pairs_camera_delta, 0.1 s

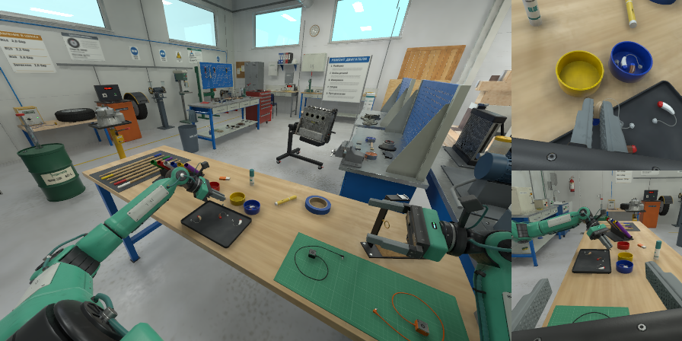R 292 120 455, -87 -16 46, 47 -56 69, 110. L -149 117 810, 70 45 55, 36 44 -82, 9. Camera 545, 0 -89 -47

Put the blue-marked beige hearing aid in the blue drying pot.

R: position x=+0 y=+0 z=+0 rotation rx=+0.1 ry=+0.0 rz=+0.0 | L: position x=+29 y=-1 z=-2 rotation rx=-0.1 ry=-8.8 rz=-4.7 grip=-2
